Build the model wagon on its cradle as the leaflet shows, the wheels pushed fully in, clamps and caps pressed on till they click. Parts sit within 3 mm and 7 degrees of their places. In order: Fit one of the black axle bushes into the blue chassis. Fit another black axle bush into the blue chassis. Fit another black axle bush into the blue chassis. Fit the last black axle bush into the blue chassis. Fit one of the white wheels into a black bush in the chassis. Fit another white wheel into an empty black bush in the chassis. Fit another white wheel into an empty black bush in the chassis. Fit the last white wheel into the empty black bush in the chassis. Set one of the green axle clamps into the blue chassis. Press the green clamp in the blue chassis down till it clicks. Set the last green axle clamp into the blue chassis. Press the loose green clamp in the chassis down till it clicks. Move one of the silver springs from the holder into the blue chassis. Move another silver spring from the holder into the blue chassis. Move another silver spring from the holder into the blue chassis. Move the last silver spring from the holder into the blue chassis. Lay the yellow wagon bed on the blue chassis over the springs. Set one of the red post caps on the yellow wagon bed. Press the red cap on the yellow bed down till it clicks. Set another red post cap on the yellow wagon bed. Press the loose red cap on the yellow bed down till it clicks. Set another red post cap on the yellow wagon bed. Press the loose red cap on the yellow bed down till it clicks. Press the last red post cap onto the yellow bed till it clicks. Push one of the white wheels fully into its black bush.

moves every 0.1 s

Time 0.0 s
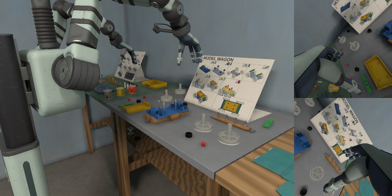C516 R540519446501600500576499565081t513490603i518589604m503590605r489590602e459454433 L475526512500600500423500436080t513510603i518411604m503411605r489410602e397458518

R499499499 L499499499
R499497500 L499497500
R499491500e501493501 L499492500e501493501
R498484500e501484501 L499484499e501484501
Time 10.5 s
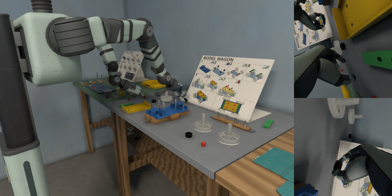C516 R551580517556582489529493595013t513522605i513557605m505537557r491535551e496486458 L484583544515571569402500521023t513486604i513436605m505463562r492466556e433479532

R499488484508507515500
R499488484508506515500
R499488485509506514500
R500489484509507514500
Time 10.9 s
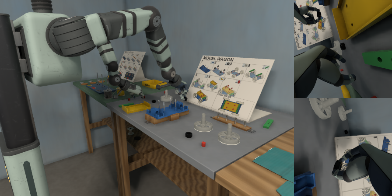C516 R550575511537593497540487591013t513522605i513557605m505537557r491535551e504478449 L484583544515571569402500521023t513486604i513436605m505463562r492466556e433479532

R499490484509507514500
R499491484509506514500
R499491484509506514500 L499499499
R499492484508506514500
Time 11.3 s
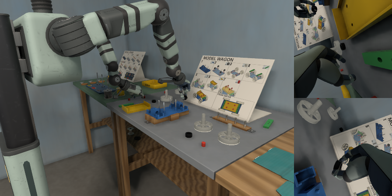C516 R549572505517598508552484584013t513522605i513557605m505537557r491535551e510474438 L484583544515571569402500521023t513486604i513436605m505463562r492466556e433479532

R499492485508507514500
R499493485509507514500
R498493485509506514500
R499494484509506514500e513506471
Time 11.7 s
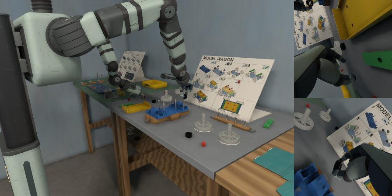C516 R548569499498598521564485576013t513522605i513557605m505537557r491535551e515473426 L484583544515571569402500521023t513486604i513436605m505463562r492466556e433479532

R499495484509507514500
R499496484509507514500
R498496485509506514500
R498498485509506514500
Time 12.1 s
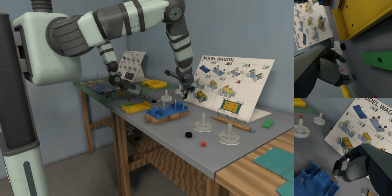C516 R547567492481591536574489567013t513522605i513557605m505537557r491535551e519475413 L484583544515571569402500521023t513486604i513436605m505463562r492466556e433479532

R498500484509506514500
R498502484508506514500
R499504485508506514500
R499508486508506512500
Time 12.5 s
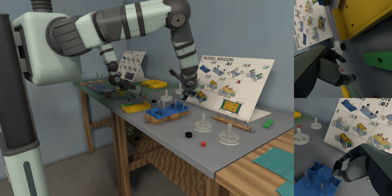C516 R546568486467580551581497558013t513522605i513557605m505537557r491535551e521481403 L484583543515571569402500521023t513486604i513436605m505463562r492466556e433479532

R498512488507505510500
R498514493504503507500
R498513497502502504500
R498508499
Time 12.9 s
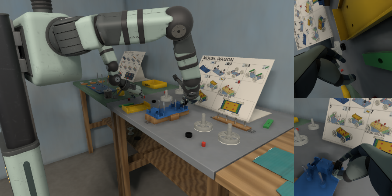C516 R545574483461571558584502554013t513522605i513557605m505537557r491535551e522488400 L484583543515571569402500521023t513486604i513436605m505463562r492466556e433479532

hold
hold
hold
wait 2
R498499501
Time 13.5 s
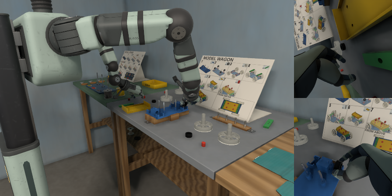C516 R545575483461571559585502553013t513522605i513557605m505537557r491535551e522489400 L484583544515571569402500521023t513486604i513436605m505463562r492466556e433479532

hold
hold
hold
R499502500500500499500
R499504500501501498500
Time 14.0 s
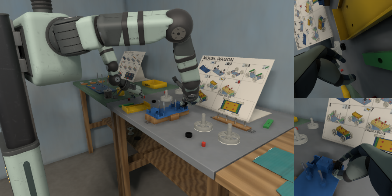C516 R545575483462572559585501553013t513522605i513557605m505537557r491535551e522489400 L484583544515571569402500521023t513486604i513436605m505463562r492466556e433479532

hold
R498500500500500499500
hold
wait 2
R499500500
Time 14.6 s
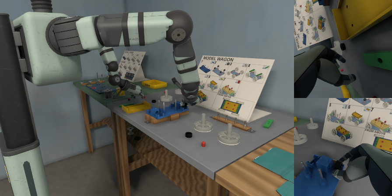C516 R545576483463572559585500553013t513522605i513557605m505537557r491535551e522490400 L484583544515571569402500521023t513486604i513436605m505463562r492466556e433479532

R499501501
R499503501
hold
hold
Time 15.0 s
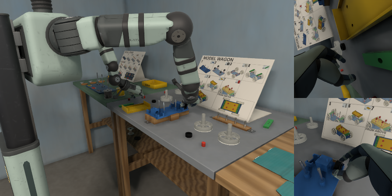C516 R545577483463572559585500553013t513522605i513557605m505537557r491535551e522491401 L484583544515571569402500521023t513486604i513436605m505463562r492466556e433479532

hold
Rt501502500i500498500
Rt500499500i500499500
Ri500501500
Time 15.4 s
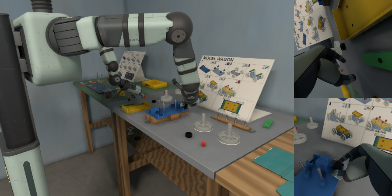C516 R545577483463572559585500553014t513521605i513558605m505537557r491535551e522491401 L484583544515571569402500521023t513486604i513436605m505463562r492466556e433479532

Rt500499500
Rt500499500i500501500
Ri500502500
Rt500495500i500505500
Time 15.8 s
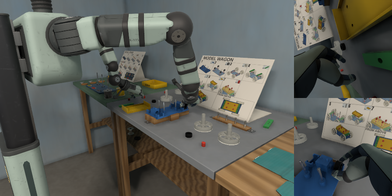C516 R545577483463572559585500553016t513520605i513559605m505537557r491535551e522491401 L484583544515571569402500521023t513486604i513436605m505463562r492466556e433479532

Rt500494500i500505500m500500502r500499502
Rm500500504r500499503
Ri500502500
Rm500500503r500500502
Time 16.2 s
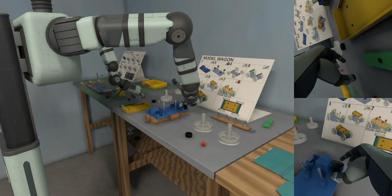C516 R545577483463572559585500553024t512514605i513564605m505537561r491534554e522491401 L484583544515571569402500521023t513486604i513436605m505463562r492466556e433479532

hold
R498496499r500500501 L505497499
R498489499 L517493498
R498484498499498498500 L528492497
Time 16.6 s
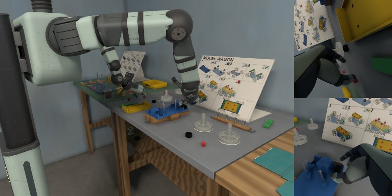C516 R545574483463572559585499553024t512514605i513564605m505537562r491534555e522489400 L489581543515571569402500521023t513486604i513436605m505463562r492466556e434479531

R497482496496495495500 L536496496
R496483493494492492500 L538500496
R494484491493491490500 L533503496500501500500
R493485491492490490500 L525505497
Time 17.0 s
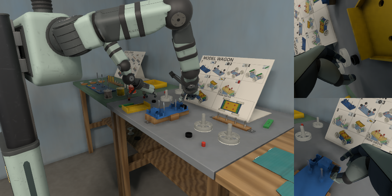C516 R544568479467581548578495563024t512514605i513564605m505537562r491534555e520480398 L505582541514571569402499521023t513486604i513436605m505463562r492466556e439483526

R493485491492489489500 L515506498
R493486491492489489500 L507504499
R493487491492490489500e494481500
R493487491492490489500e493480500
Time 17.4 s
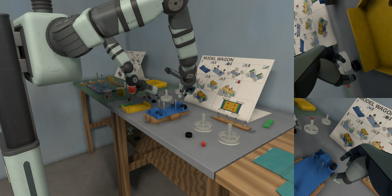C516 R541563475474591532566492575025t512514605i513564605m505537562r491534555e518470398 L508584540515571569402499521023t513486604i513436605m505463562r492466556e440487524

R493488490491489489500e493480503
R493488491491489490500
R493489491492490490500
R493490491492490489500
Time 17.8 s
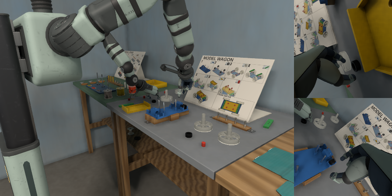C516 R539558470485598516552494585025t512514605i513564605m505537562r491534555e514461398 L508584540515571569402500521023t513486604i513436605m505463562r492466556e440487524

R493491490492489489500
R493492491492490490500
R493493492493492491500
R495496494495493493500
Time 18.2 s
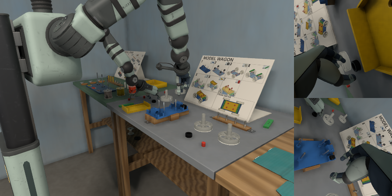C516 R537555466498600503538498592025t512514605i513564605m505537562r491534555e510454401 L508583540515571569402500521023t513486604i513436605m505463562r492466556e440487524

R496499496497495496500 L499500500
R497501497498498498500
hold
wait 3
L498499500
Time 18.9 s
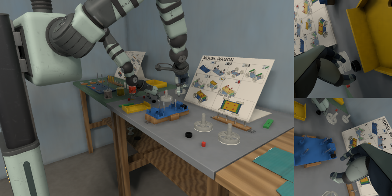C516 R536556465501600500536499593025t512514605i513564605m505537562r491534555e510452402 L508584540515571569402500521023t513486604i513436605m505463562r492466556e441487524

L498499501
L498499501
hold
hold
L498503500
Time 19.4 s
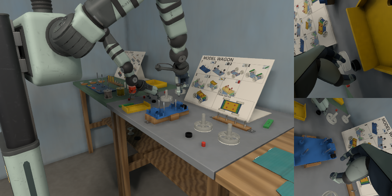C516 R537556465501600500536499593025t512514605i513564605m505537562r491534555e510452402 L507584541515571569402500521023t513486604i513436605m505463562r492466556e440487524

L498507500
L498509499
L499509499
L499507500
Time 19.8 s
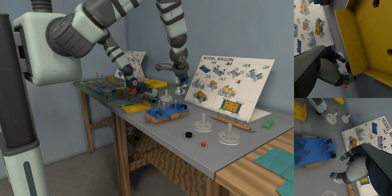C516 R537556465501600500536499593025t512514605i513564605m505537562r491534555e510452402 L507588541515571569402500521023t513486604i513436605m505463562r492466556e441490523

L499504500
L499501500
hold
hold
L507492499499503500500
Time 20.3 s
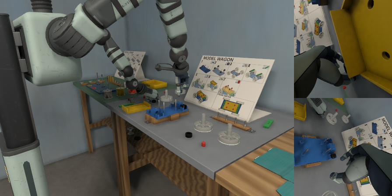C516 R536556465501600500536499593025t512514605i513564605m505537562r491534555e510452402 L507589541515571569402500521023t513486604i513436605m505463562r492466556e441491523

L517485498499507500500e501494499
L525484497500510500500e503497496
L528488495500512500500e505502493
L527492495500512500500e505506493
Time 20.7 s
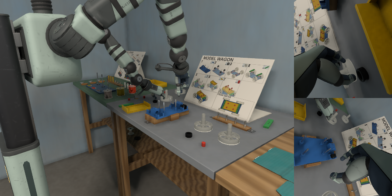C516 R537556465501600500536499593025t512514605i513564605m505537562r491534555e509453401 L518584539524572566406500534023t513486604i513436605m505463562r492466556e442489521

L523496496500510500500e505511494
L516501497500507500500e503514497
L508504498500504500500e502513496
L503501499e501507498
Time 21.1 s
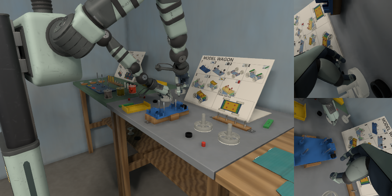C516 R537556465501600500536499593025t512514605i513564605m505537562r491534555e509452401 L526584537530572563410499544023t513486604i513436605m505463562r492466556e444493519

Le500503499
hold
hold
L490495502500496500500
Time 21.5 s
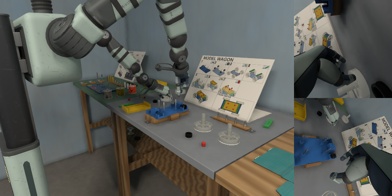C516 R536556465501600500536499593025t512514605i513564605m505537562r491534555e509452401 L526584537530572563410499544023t513486604i513436605m505463562r492466556e444493519

L481491504500492500500
L474492504500490499500
L471497504500489499500
L473501504500489499500
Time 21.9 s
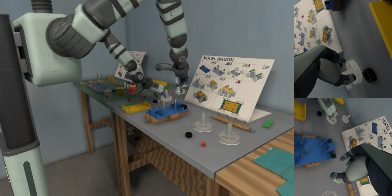C516 R536556465501600500536499593025t512514605i513564605m505537562r491534555e509452401 L516581539522571566405500532023t513486604i513436605m505463562r492466556e442487522

L478503503500490499500
L484506502500493500500
L490506501500496500500
L494504501500498500500
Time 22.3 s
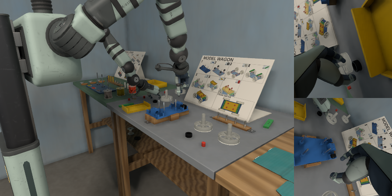C516 R537556465501600500536499593025t512514605i513564605m505537562r491534555e509452401 L510583540515571568402501521023t513486604i513436605m505463562r492466556e441487523

L497501500
hold
hold
hold
L499503500
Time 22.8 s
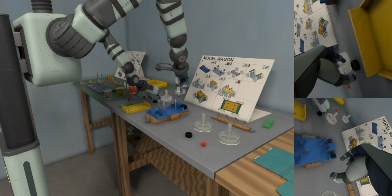C516 R537556465501600500536499593025t512514605i513564605m505537562r491534555e509452401 L509584540515571568402500521023t513486604i513436605m505463562r492466556e441488523

L500507500500500501500
L499509499
L499509500
L499507500
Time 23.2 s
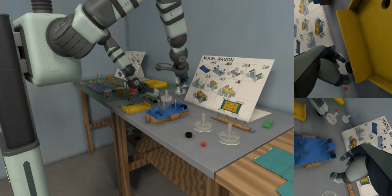C516 R537556465501600500536499593025t512514605i513564605m505537562r491534555e509452401 L509588540514572568402499521023t513486604i513436605m505463562r492466556e442491522

L499503500
hold
L498500499
hold
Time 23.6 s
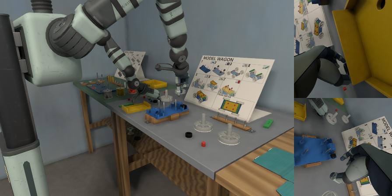C516 R537556465501600500536499593025t512514605i513564605m505537562r491534555e509452401 L509589540514571569402499521023t512486604i513436605m505463562r492466556e442492522

hold
L509493496
L520486492
L528484489
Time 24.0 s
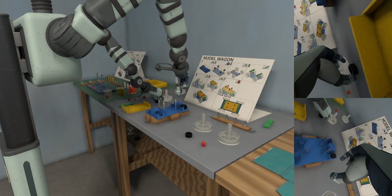C516 R536556465501600500536499593025t512514605i513564605m505537562r491534555e509452401 L515585538514572568402499521023t513486604i513436605m505463562r492466556e443492520

L533487486
L532492487
L527496488500500499500e506520486
L518500492e502520492
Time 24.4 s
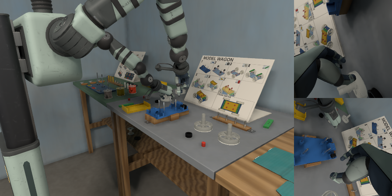C516 R537556465501600500536499593025t512514605i513564605m505537562r491534555e509452401 L528583532514572568402499520023t513486604i513436605m505463562r492466556e447497512

L510503496e502519493
hold
L500500499
hold
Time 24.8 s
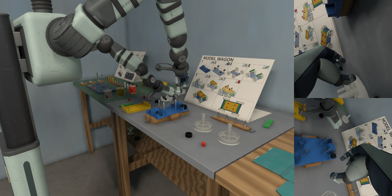C516 R536556465501600500536499593025t512514605i513564605m505537562r491534555e509452402 L531584531514572568402500520023t513486604i513436605m505463562r492466556e447501511

hold
L489494504
L478490508
L471492512
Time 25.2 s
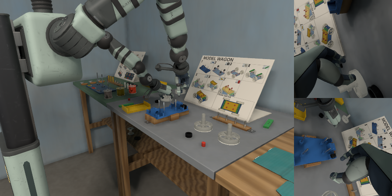C516 R537556465501600500536499593025t512514605i513564605m505537562r491534555e509452402 L525582533514571568402500521023t513486604i513436605m505463562r492466556e446496515

L467497513
L469500511
R499499500 L474503509
L483505506
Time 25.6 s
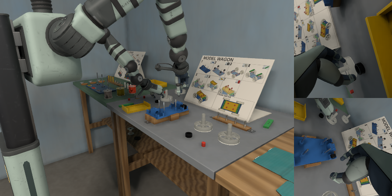C516 R536556465501600500536499593025t512514605i513564605m505537562r491534555e509452402 L514582538515571568402500521023t513486604i513436605m505463562r492466556e441490522

L490506504
L494504502
hold
hold
hold
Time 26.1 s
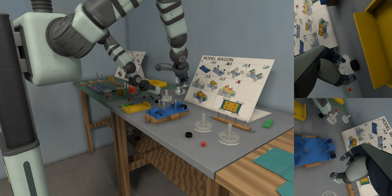C516 R537556465501600500536499593025t512514605i513564605m505537562r491534555e510452402 L512584539514571568402500521023t513486604i513436605m505463562r492466556e441490524

L500502500
L501506499501500501500
L500509499
L499509500500500500500
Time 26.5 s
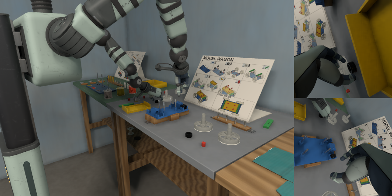C516 R537556465501600500536499593025t512514605i513564605m505537562r491534555e510452402 L512587539514571569402499521023t513486604i513436605m505463562r492466556e442492522

L498507500
L498503500
L499501500
hold
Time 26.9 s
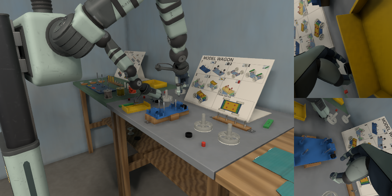C516 R537556465501600500536499593025t512514605i513564605m505537562r491534555e509452402 L512589539514571569402499521023t513486604i513436605m505463562r492466556e442494522

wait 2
Lt500496500i500504500
L498499500t500494500i500505500
Li500505500e498503503
L498499500t500495500i500506500
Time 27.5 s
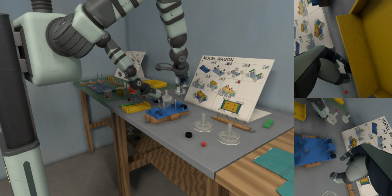C516 R537556465501600500536499593025t512514605i513564605m505537562r491534555e510452402 L512589539514571569402499521017t513481605i513440605m505463562r492466556e441494523

Lt500496500i500505500
Lt500496500i500506500
Lt500498499i500503499
Lt501494498i501507498m500500498r500500498
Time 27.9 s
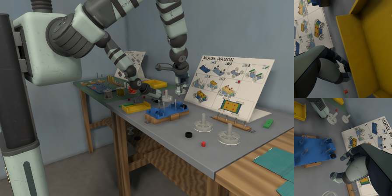C516 R537556465501600500536499593025t512514605i513564605m505537562r491534555e510452402 L512589539514571569402499521013t513479605i512443606m505463562r492466556e441495523

L499498500t500493498i501507498m500500497
L499496500t501492498i501507498r500500497
L498494500m500500497
L498492500m500500497r500500498
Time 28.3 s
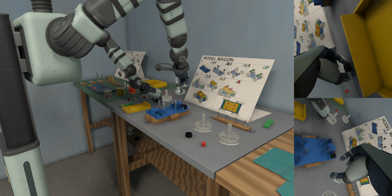C516 R537556465501600500536499593025t512514605i513564605m505537562r491534555e510452402 L512587539514571569402499521012t513479604i513444605m505463559r492466553e441494523

L498490497497499499500t500493499r500500498
L497488491492497498500
L496488486488495497500m500500497r500500498
L496489482486494497500
